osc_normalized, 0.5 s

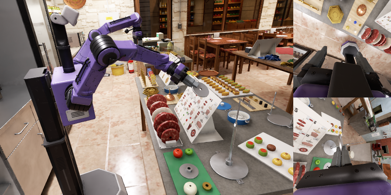R 609 -387 361, 55 -65 -53, 9 -58 81, 6. L 577 317 457, 0 0 -100, 0 -100 0, 94. Base. Camera 85 -1065 693, 33 85 -42, 92 -39 -6

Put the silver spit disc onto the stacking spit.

[0.124, -0.653, 0.205, -0.467, -0.037, 0.204, 0.99, 0.000, 0.000, 0.000, 0.000, 0.000, 0.000, -1.00, 0.000, 0.000, 0.000]
